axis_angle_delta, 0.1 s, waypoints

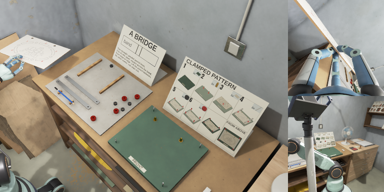R 356 544 132, 97 23 5, 17 -85 50, 0, tips 0 -6 145, 9 5 147, -5 2 145. Base. Camera 72 -680 1147, 44 45 -78, 72 -70 1

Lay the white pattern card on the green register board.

position: 2.0 -4.2 0.4; rotation: -0.62 0.75 -0.22 0.3; gripper: 3.0; thumb: 0.0 2.4 -1.7; index: -3.1 -1.8 -2.7; middle: 2.8 -1.5 -2.6
base: 0.0 0.0 0.0
